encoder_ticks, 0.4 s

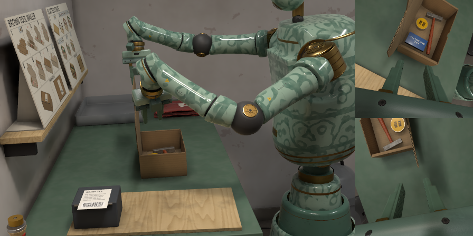R joints 93 26 -56 50 129 -137 -16, 629 -251 262, -2 21 -98, 100 1 -2, 34. L joints 70 29 -32 78 126 -126 6, 582 178 235, 4 -57 -82, -97 -23 11, 36. Torso joints 306. Base. Camera 570 1604 641, -4 -96 -28, -100 6 -5
3112,2343,1406,2620,3519,490,1865,34,2845,2382,1678,2932,3487,615,2111,36,306,0,0,2048

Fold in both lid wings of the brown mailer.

3112,2343,1406,2619,3519,490,1865,34,2882,2319,1782,2674,3510,584,1806,36,306,0,0,2048
